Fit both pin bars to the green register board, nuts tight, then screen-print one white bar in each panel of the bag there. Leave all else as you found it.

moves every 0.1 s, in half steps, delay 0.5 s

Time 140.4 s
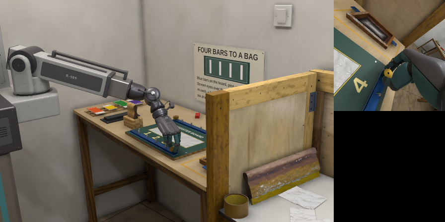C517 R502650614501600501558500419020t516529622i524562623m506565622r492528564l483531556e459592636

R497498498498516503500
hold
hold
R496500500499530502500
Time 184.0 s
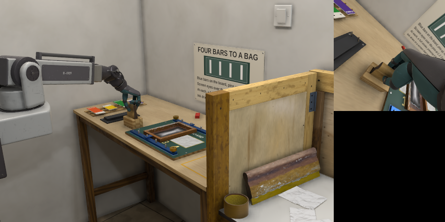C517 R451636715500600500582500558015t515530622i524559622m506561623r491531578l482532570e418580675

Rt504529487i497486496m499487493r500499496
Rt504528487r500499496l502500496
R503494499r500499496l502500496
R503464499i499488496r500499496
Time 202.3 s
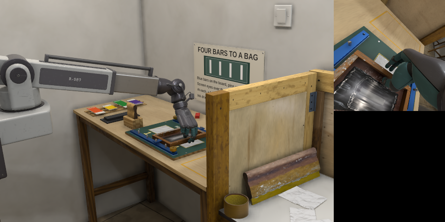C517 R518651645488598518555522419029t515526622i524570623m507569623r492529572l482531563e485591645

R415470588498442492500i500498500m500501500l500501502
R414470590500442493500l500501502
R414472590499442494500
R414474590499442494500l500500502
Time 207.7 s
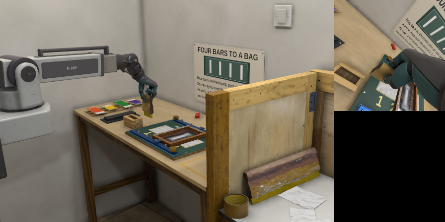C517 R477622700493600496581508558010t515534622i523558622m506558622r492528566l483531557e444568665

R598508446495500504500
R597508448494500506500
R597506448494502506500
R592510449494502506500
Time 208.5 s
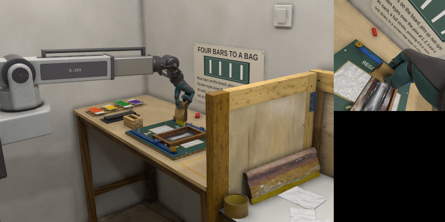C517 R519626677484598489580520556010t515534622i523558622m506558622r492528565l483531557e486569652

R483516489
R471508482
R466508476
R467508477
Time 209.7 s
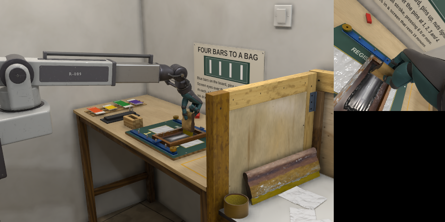C517 R521635667482598488580522556010t515533622i523558622m506558622r492528565l483531557e488577644

R459506471
R459506471
R459506471
R461506472m499489495r500501498
R461506472
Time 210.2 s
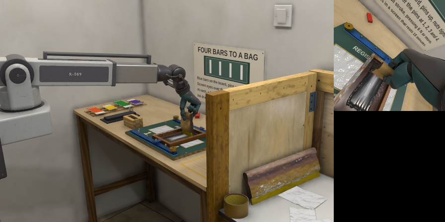C517 R518635665483598488580521556010t515533622i523558622m506558622r492528565l483531557e485577642

R461506472
R461506472
R461506472
R461506472
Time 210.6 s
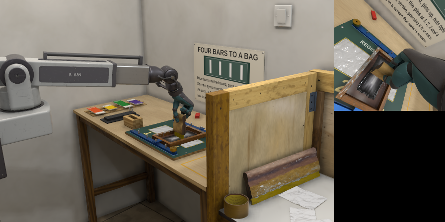C517 R510635659483598488580521556010t515533622i523558622m506558622r492528565l483531557e476577636

R462506474
R476506482
hold
hold
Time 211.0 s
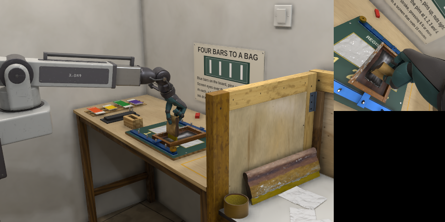C517 R502635653483598488580521556010t515533622i523558622m506558622r492529564l483531557e468577631

hold
R503472507t501524489i499492497m500491496
R504444519t501522491i499493498m500492497
R485448545500500500500t501520492i499494498m500492497
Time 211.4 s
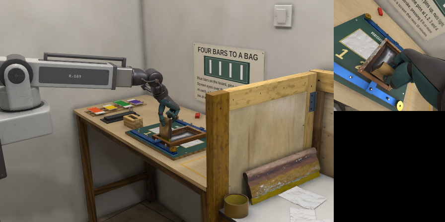C517 R495635649482598488580521556010t515533622i523558622m506558622r492529564l483531557e461576626

R460472570502500497500t501519493i499495499m499492497
R445486583t501517493m499492497
R440490587504500498500i500495499m499493497
R440492587505500496500t501516494
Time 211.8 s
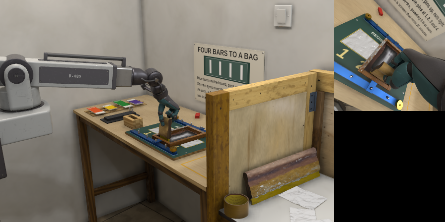C517 R495631649482598487580522556010t515534622i523558622m506558622r492529564l483531557e462572628

R439490589505500496500
R440490587503500495500i499496499
R442492587
R442492587504500498500
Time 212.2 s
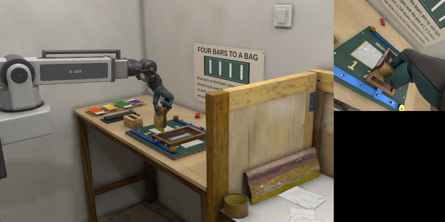C517 R488625662484598488580520556010t514534622i523559622m506559623r492529564l483531557e455569637

R441492588505498496500t501515494
R441494588505498496500
R442498587504500498500
R447502583504500498500
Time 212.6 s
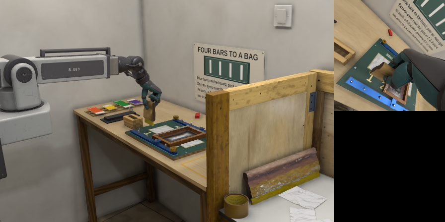C517 R473623683488599490581516556011t514533622i523559622m506559623r492529564l483531557e439567654

R453504574504500498500
R473504547
R492502516
hold
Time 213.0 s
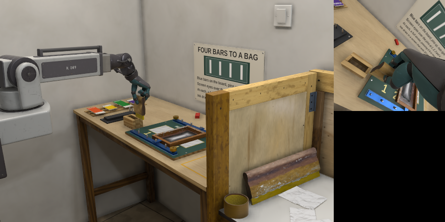C517 R461622700490599492581512557011t514533622i523559622m506559623r492529564l483531557e430567665

hold
hold
R499504502498504496500
R496510502495508492500
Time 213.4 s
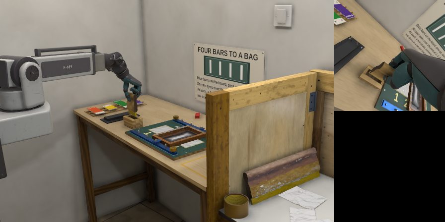C517 R451623715492600494582510557011t514533622i523559622m506559623r492529564l483531557e422568678

R497520501496508495500
R501524498
R503516499
hold
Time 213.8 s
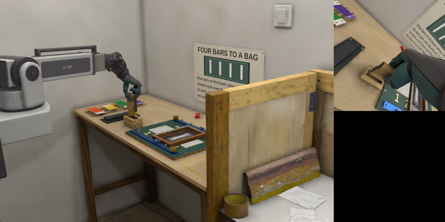C517 R451623715492599494581510557011t514533622i523559622m506559623r492529564l483531557e422568678

R503500499
hold
R504502498
R503516499
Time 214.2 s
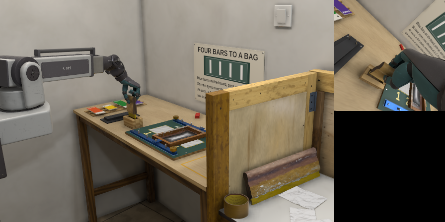C517 R450627715495600492584509553011t514533622i523559622m506559623r492529564l483531557e420571680

R501530498
R501536498
R503534499
R503522499
hold
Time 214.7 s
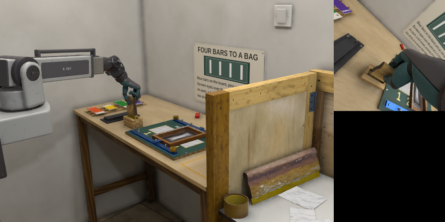C517 R451628715495600492584509553011t514533622i523559622m506559623r492529564l483531557e420573680

hold
hold
R501500498t501507498i500498500m500496499r500500499
R503502499t500499500i500501500m500499500r500499500l499500500
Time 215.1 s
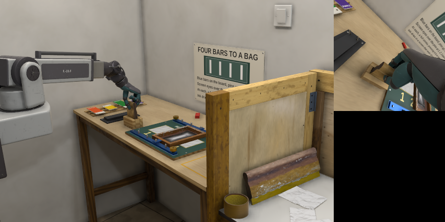C517 R450635715495600492584509553011t514533622i523559622m506559623r492529564l483531557e420578680

R503502499m500501500r499500500l499500500
Ri500501500r500501500l501500500
Rt500500499i500501500m500501499r500501500l501500500
Ri500501500m500501499
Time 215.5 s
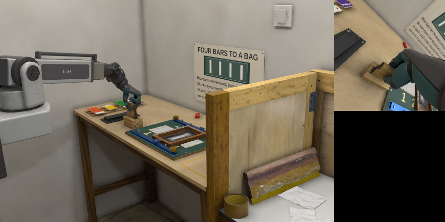C517 R450636715495600492584509553011t514533622i523559622m506559623r492529564l483531557e420579680

Rt500495500i500505501m500505500l500500501
Rt501491500i500509500m500509500r499500503l500499505
Rt501490500i500513500m500511500l499500509
Rt501491500i500512500m500511500r499501510l500500506
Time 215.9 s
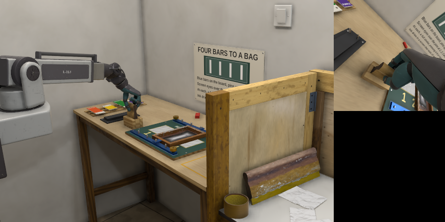C517 R450636715495600492584509553014t514531622i523560622m506561623r492529565l483531556e420579680

Rt500495500i500508499l500500506
R503490499t500505500i500496499m500496500r500502507l500502507
R503458499l500502507
R508434491500504500500r500501502l500501502
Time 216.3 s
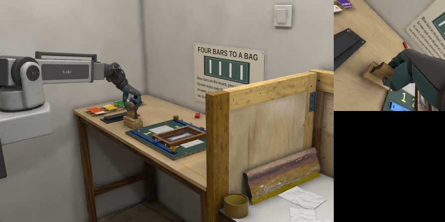C517 R450636715495600492584509553030t515524622i523569624m506569623r492529568l483530560e420579680

R526442474500514500500l500501502
R547464452499528502500
R570494431501544503500
R585516414502554504500
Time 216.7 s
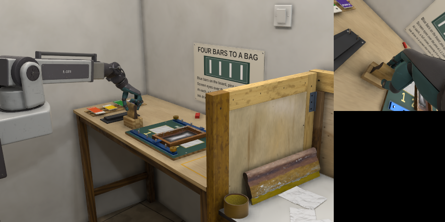C517 R451632715495600492584509553032t515524622i523571623m506571623r492531577l482532568e420576680

R590526408502556504500l500500501
R590528408501556503500
R591528406501558503500
R591528406501558503500
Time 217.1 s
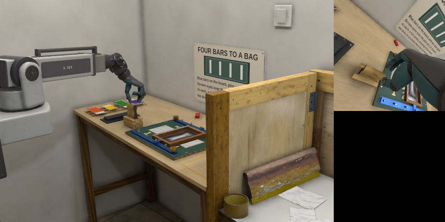C517 R457624708493599493591509540028t515526622i523569623m506569622r491532578l482532570e423569677

R588528407501556503500
R590528408501556503500
R589528409502556501500
R589528409502556501500
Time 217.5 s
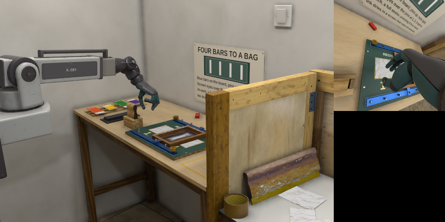C517 R478629687488599500599512495028t515526622i523569623m506569622r491532578l482532570e440573666

R588530407501558503500
R586532410501556503500
R577536421501550503500
R560542439501540503500
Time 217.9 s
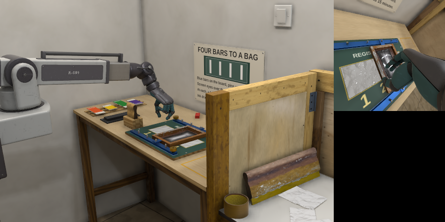C517 R494634670486599506591515461028t515526622i523569623m506569622r491532578l482532570e454576660

R534554465500522500500
R514556485
R504532498
R500510500
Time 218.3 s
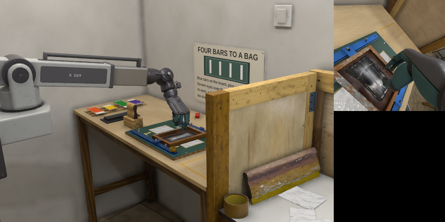C517 R512641651488598514567518428028t515526622i523569623m506569622r491532578l482532570e474581651

hold
hold
R502504501t500502500i500498500m500499500
R500508500t500504500i500495500m500496500
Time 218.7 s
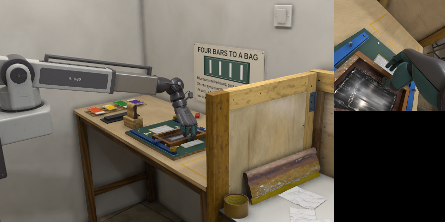C517 R518651645489598516556519420028t515526622i523569623m506569622r491532578l482532570e484590646

R500506500
Rt500504500i500495500m500496500
Rt500503500i500495499m500496500
Rt500503500i500495499m500496500
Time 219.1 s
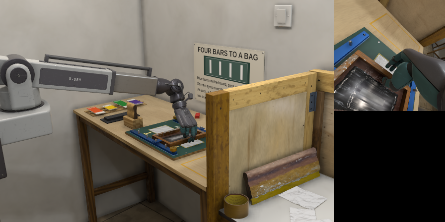C517 R518652645489598515557519420027t515527622i523569623m506569622r491532578l482532570e484591646

Rt500503500i500496499m500496500
Rt500504500i500499500m500496500
Rt500499500i500504501m500496500
Rt500504498i500501500m500499499
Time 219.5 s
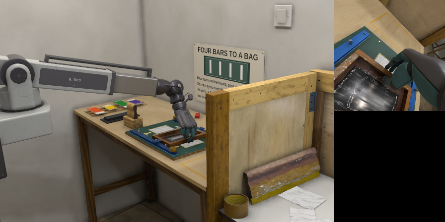C517 R518652645489598515557519420018t515531622i523564623m506564622r491532578l482532570e484592646

Rt501513495i499496499m500495497r500499496l501499498
Rt502521491i499491497m500491495l502499496
Rt502521492i499491498m500489495r500499496
Rr500499496l502500496
Rm499489495r500499496l501499496
Rr500499496l501499496
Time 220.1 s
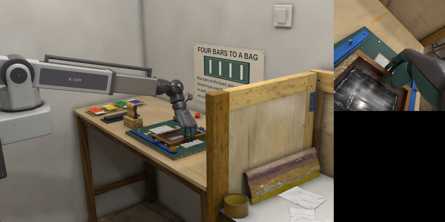C517 R518652645489598515557519420014t515532622i524563623m506560623r491532578l482532570e484592646

Rr500499496l501499496
Rr500499496l501500496
Rr500499496
R502496501503500502500r500499496l500500498
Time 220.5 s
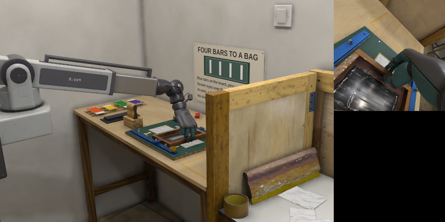C517 R518652645490598515557518420010t515535621i524560622m507560622r492530574l483531566e484592646

R502486501507500504500r500500496l500500498
R503474499506500506500
R503464499504500505500
R502470501r500500497l500501500
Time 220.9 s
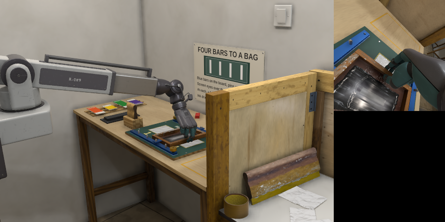C517 R518652645490598515557518420010t515535621i524560622m507560622r492529570l484530560e484592646

R500484500
hold
hold
R503500499
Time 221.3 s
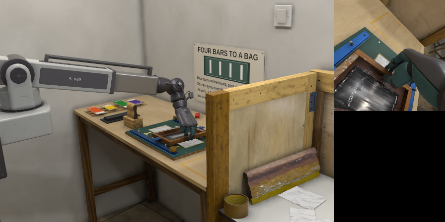C517 R518649645487598518556522420010t515535621i524560622m507560622r492529566l483530557e485589645

R503500499502500501500
R507500493
R523502467499500497500
R539504442499498494500
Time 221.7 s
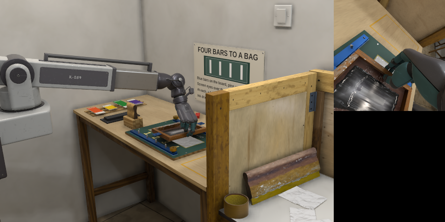C517 R518645645486597519556523420010t515535621i524560622m507560622r492529564l483531557e485586645

R548504429499498494500
R547504433
R527502461499500497500
R510500488
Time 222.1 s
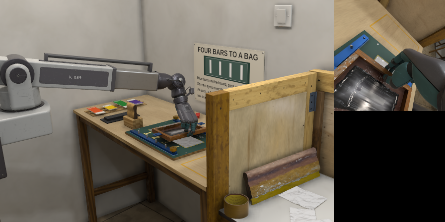C517 R519646645486597519556524421010t515535621i524560622m507560622r492529564l483531557e486586644

hold
hold
hold
hold
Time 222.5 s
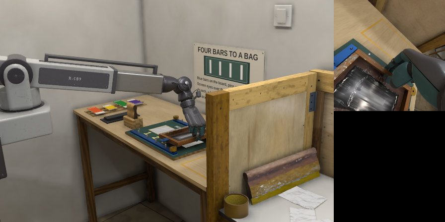C517 R529647630489598518557521421010t515535621i524560622m507560622r492529564l483531557e493587632

hold
R499500502
hold
hold
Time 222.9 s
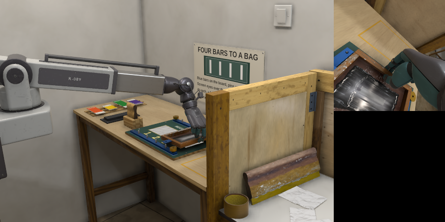C517 R529647630490598518558520421010t515535621i524560622m507560622r492529564l483531557e493587632

hold
R500504500
R501510498
R501514498t503519491
R501516498
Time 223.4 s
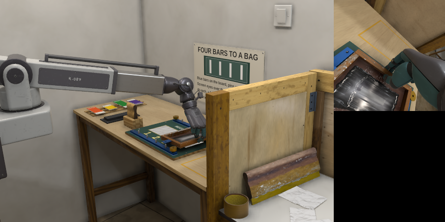C517 R529647630490598518558520421010t515535621i524560622m507560622r492529564l483531557e493587632

R500518500
R502516501
R502510501
hold
hold
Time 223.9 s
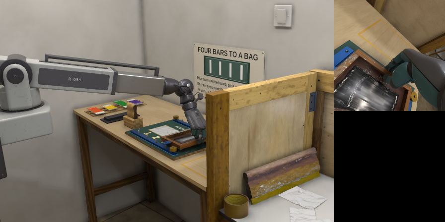C517 R529649630490598518558520421010t516535621i524560622m506560622r492529564l483531557e493590632

hold
R500498500t501510497i499496499m499495498r500500499
R500496500t500501500i500501500m500499500r500500501
Rt500499500m500501500r499500500
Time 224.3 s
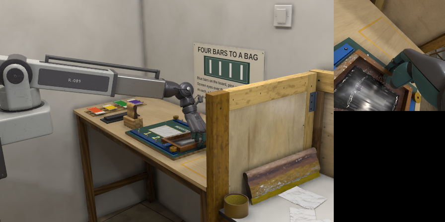C517 R529652630490598518558520421010t516535621i524560622m506560622r492529564l483531557e493592632

Rr500500499
Rt500500499i500501500m500501499r500500499
Rt500499499
Rt500495500i500505501m500505500r500500501
Rt500493500i500506500m500507500r499501505l499501504
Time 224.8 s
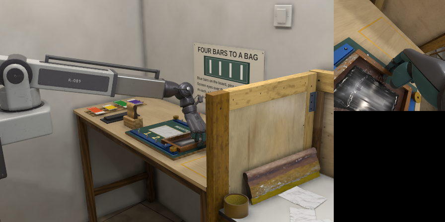C517 R529651630490598518558520421013t516534622i523562623m506561623r492529565l483531557e493591632

Ri500505500m500506501r499501506l500500506
R502496501t499499501i500501500m500501501l500500510
R495470508500498500500t499497501i500503500m500503501r500502508l500500506
R483444520498492499500t500494500i500507499m500506500r500502507
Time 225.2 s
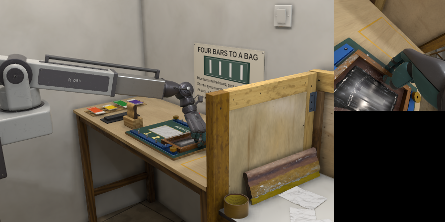C517 R529651630490598518558521421015t516532621i524563623m506562622r492529564l483531557e493591632

R454446549498474496500t500492500i500508500m500508500r500501503l500501502
R430462576499458494500r500501502l500501505
R418474592499452494500t500497500i500502500
R415476595499450494500
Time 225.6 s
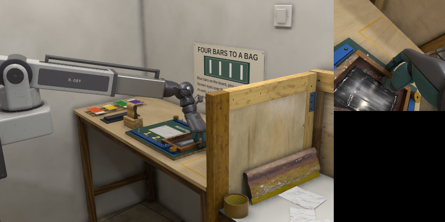C517 R529650630490598518558521421026t515527622i524568624m506568623r491530572l482531564e492589632

R413478596499450494500
R413478596499450494500
R413478596500450493500
R414476597500450493500
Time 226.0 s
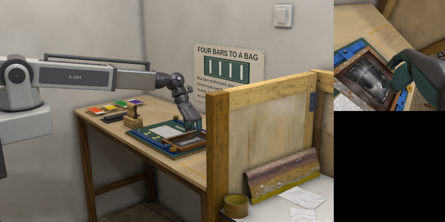C517 R520641640490598515571518432041t515520622i524576623m506575623r492531576l482532567e481583638

R415476595499450494500
R414478594499450494500
R413478596499448494500
R413478596500448496500
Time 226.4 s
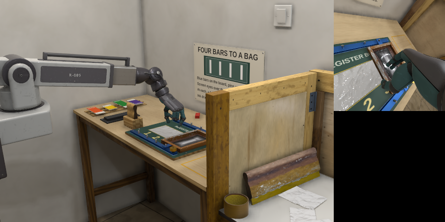C517 R499635662490599509593512466042t515519622i524576623m506576623r492532578l482532570e454578651

R414478597500450496500
R415478595499450494500
R415478595499450494500
R419482590500452496500
